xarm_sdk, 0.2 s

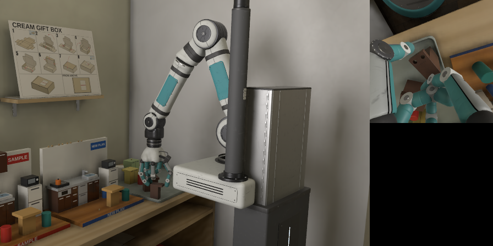R 410 66 74, 0 0 -100, 91 42 0, 52, tips 0 -57 147, -13 4 121, 13 18 147, -13 18 146, 20 7 93. Base. Camera -687 1110 534, 66 -74 -14, -74 -67 3
arm.set_servo_cartesian([410.3, 65.7, 74.4, -180.0, 0.3, 115.1])
arm.set_gripper_position(277)
arm.move_thumb(0.0, -56.9, 146.7)
arm.move_index(-13.3, 4.1, 121.1)
arm.move_middle(13.2, 17.9, 146.6)
arm.move_ring(-13.0, 17.8, 146.5)
arm.move_little(20.1, 7.1, 92.6)
base.move(0.0, 0.0, 0.0)

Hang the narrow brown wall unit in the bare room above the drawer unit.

arm.set_servo_cartesian([410.3, 66.1, 71.6, -180.0, 0.3, 115.2])
arm.move_thumb(0.0, -57.0, 147.0)
arm.move_index(-14.7, 4.9, 119.4)
arm.move_middle(12.9, 17.6, 146.2)
arm.move_ring(-12.9, 17.3, 146.1)
arm.move_little(20.2, 6.7, 93.8)
base.move(0.1, 0.0, 0.0)
